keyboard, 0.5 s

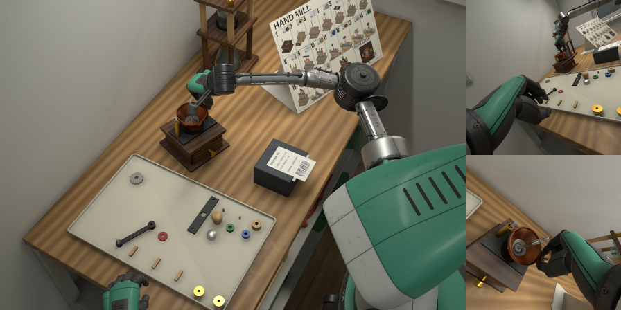R -86 1010 999, 14 96 22, -74 -5 68, 1, tips 15 36 124, 16 59 125, 6 45 63, -10 42 56, -22 42 51. L -201 1035 453, 13 83 54, 20 51 -84, 16, tips 15 -32 124, 21 -62 125, 4 -62 125, -13 -63 122, -28 -65 109. Base. Camera 2004, -1 78 63, 100 1 0

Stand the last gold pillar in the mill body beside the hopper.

R> f4 x1
